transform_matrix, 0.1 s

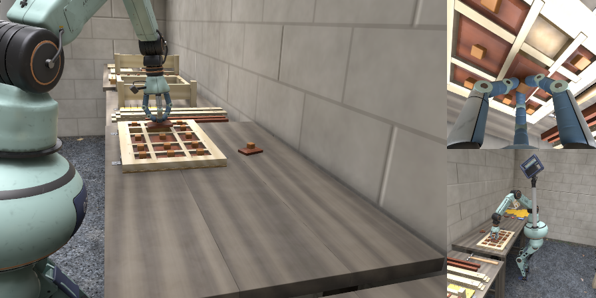R 294 497 66, 8 -4 -100, 1 100 -4, 14, tips 0 -13 144, 15 7 144, -15 7 144. Base. Camera 125 -785 388, 29 90 -32, 96 -29 4
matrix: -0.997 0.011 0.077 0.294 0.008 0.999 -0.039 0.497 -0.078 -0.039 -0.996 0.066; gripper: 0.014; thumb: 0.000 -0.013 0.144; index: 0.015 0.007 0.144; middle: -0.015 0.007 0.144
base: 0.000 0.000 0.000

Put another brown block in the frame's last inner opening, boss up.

matrix: -0.997 0.011 0.073 0.294 0.008 0.999 -0.047 0.497 -0.073 -0.046 -0.996 0.057; gripper: 0.000; thumb: 0.000 -0.005 0.140; index: -0.015 -0.001 0.125; middle: 0.015 -0.001 0.124
